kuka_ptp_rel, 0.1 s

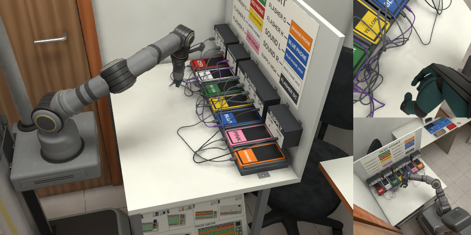R joints 20 57 71 70 140 -85 -31, 518 209 932, 7 70 -71, -31 -66 -68, 10, tips 14 24 90, 14 55 92, 6 37 62. Torso joints 486. Base. Camera 256 -980 1760, 16 74 -65, 98 -22 -1

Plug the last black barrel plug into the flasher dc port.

PTP_REL {A1 3.45, A2 -2.16, A3 1.81, A4 4.64, A5 1.23, A6 1.04, A7 0.89}
GRIP(24.1)
SET_thumb({thumb_x 0.0, thumb_y -5.0, thumb_z 1.0})
SET_index({index_x 0.0, index_y 5.0, index_z 0.0})
